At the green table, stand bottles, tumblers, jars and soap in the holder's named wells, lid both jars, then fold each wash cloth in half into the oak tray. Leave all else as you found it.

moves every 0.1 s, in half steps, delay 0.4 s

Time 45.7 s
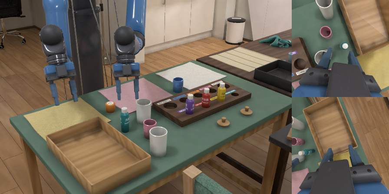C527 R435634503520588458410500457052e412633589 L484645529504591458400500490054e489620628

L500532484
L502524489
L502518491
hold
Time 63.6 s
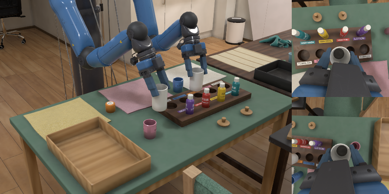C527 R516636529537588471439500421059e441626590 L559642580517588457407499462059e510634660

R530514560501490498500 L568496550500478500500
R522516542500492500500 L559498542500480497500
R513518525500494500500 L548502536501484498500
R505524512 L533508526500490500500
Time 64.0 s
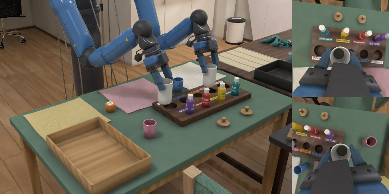C527 R523639547540588475448499415059e441628598 L575642592524589461415499447059e513634662

R502528504 L522512514500494500500
R499524502 L515520507
R499518502 L512524505
R499510502 L507522504
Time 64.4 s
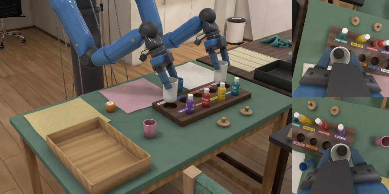C527 R529643557541588478453500411059e441629601 L589642602530589465424500435059e517633664

L505516504
L502508501
hold
hold
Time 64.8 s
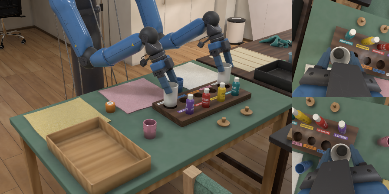C527 R529648558541588478454500411059e439630603 L593646604531589466426500433059e518633665

hold
R500498500
hold
R500500500 L499502502
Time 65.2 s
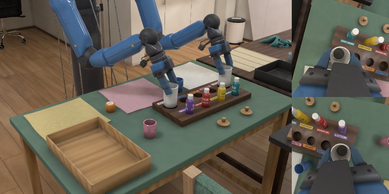C527 R529649558541588478454500411059e439630603 L594649604531589466426500433059e517634665

R497504500 L497504500498500499500
R497506500 L497506500
R499508502 L499506502
R500510500 L499508502
R500510500 L500510500
R500510500 L500512500
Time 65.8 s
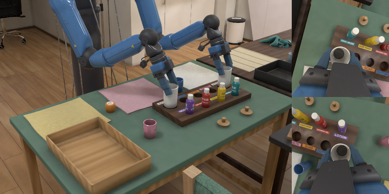C527 R529650558541588478454500411059e439630603 L593650604532588465426500433059e517634666

R499512502 L499514502
R499512502 L499512502
R500510500498500499500 L499510502
hold
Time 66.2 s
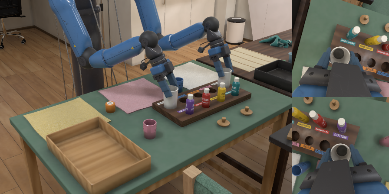C527 R529653558541588478454500411059e438631603 L593653604532588465426500433059e516634667

hold
R499502502500500500514 L500502500500500500516
hold
hold
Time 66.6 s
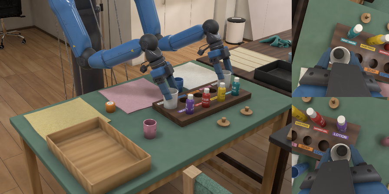C527 R529655558542588478454500411059e437631604 L593655604532588465426500433059e515635667

R500500500
hold
hold
hold
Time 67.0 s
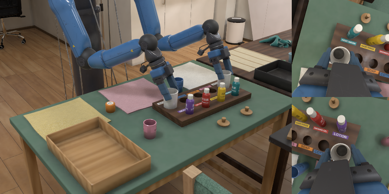C527 R529656558542588478454500411073e437631604 L593655604532588465426500433059e515635667

hold
hold
hold
L500498500
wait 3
R496492502 L497492500
R493482502 L493482505
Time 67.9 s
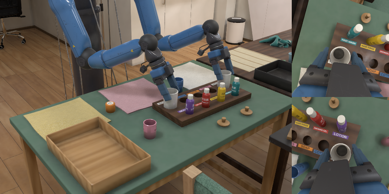C527 R529655558542588478454500411073e437631604 L593656604532588465426500433075e514635667

R489472507 L491470511
R485460508 L486460517
R478448507 L488456524502500501500
R473444503 L491460532
R470458482500504500500 L500472540502498501500
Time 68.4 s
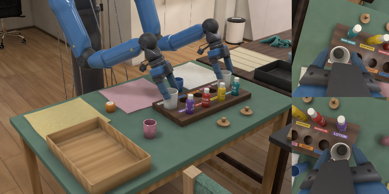C527 R528654558542588478454500411073e437632604 L593654604532588465426500433075e515635667

R465478457500508500500 L508486549502496501500
R463494439500508500500 L514498557503496503500
R462504428500510500500 L519504561503498503500
R461508422498512499500 L520506562503498503500
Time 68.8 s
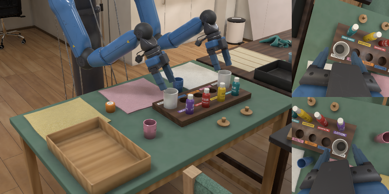C527 R524645559542588478454500411073e437631604 L590646609532588465426500433075e515634668

R461508422498510499500 L519506561503496503500
R460508424498510499500 L518506555503496503500
R460508424498512499500 L515506547
R462510425498510499500 L510504535502498501500
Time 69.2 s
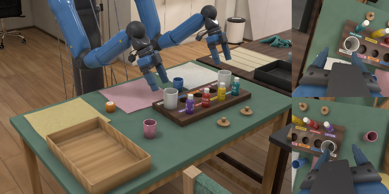C527 R515641547541588475448500415073e435631600 L593643622531589467428500431075e515635671

R466512429498510499500 L507502522
R477522444498508499500 L504500511
R491534461498506499500
R504544474 L500500500
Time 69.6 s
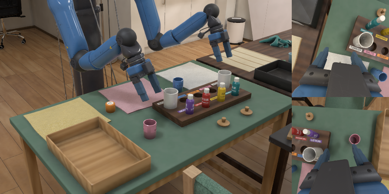C527 R508643532540587472442500419073e432631594 L597645633530590469429500430075e516635674

R511550484
R515546489
R513540490
R513534490
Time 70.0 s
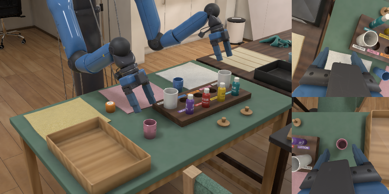C527 R501647518539587469437500422073e431630591 L598645637530591470430500429075e516635675

R513530490
R511524491
R505516494
R503508497
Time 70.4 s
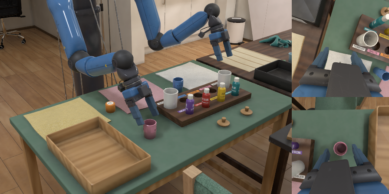C527 R504657514539587468436500423073e431630590 L598645637530591470430500429075e517635675

hold
hold
R499500502500500500494
hold
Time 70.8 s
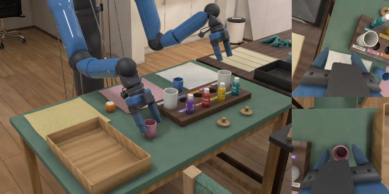C527 R507664512539587468436500423073e432629589 L598645637530591470430500429075e517635675

hold
R500498500500500500494
hold
R500500500500500500494
R500500500
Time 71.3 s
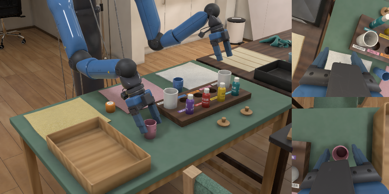C527 R507665512539586468436500423072e432629589 L598645637530591470430500429075e517635675

R500500500500500500494
hold
R500498500500500500494
hold
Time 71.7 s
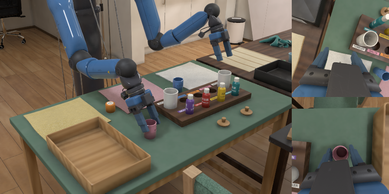C527 R507664512539586468436500423055e432629589 L598645637530591470430500429075e517635675

R500498500500500500494
hold
hold
hold
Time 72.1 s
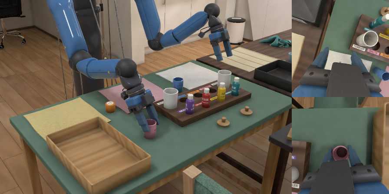C527 R507664512539587468436500423047e432629589 L598645637530591470430500429075e517635675

R499492502
R499480504
R499466507
R498452509
R498438514
R502430520500498500500
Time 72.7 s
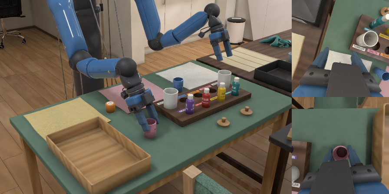C527 R507663512539587468436500423047e432629589 L598645637530591470430500429075e517635675

R508432531500496500500
R515442544500494500500
R523454559500490500500
R531466571502486501500
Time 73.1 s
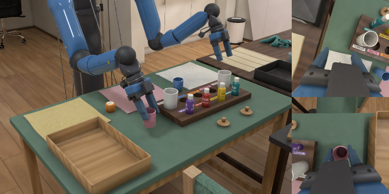C527 R506652515539586468436500423047e433629589 L598645637530591470430500429075e517635675

R533472578502484501500
R535474580500484500500
R537476579500484500500
R539476578500484500500
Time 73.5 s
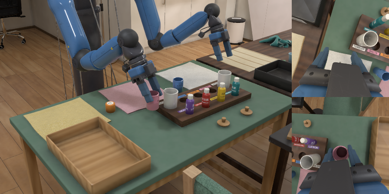C527 R510641523540586470440500420047e436628590 L598645637530591470430500429075e517635675

R543482576501484498500
R547490574501482498500
R551496573500482500500
R555500571500482500500
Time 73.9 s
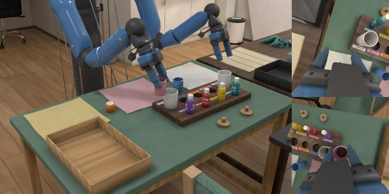C527 R518635541543587475450500413047e439629595 L598645637530591470430500429075e517635675

R556504569500480500500
R558504568500480500500
R560508565501482498500
R561512560501482498500
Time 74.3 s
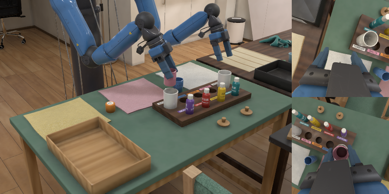C527 R530633560546587481463500407047e443628600 L598645637530591470430500429075e517635675

R567516554500484500500
R569522549500486500500
R571526543501486498500
R572528538501486498500
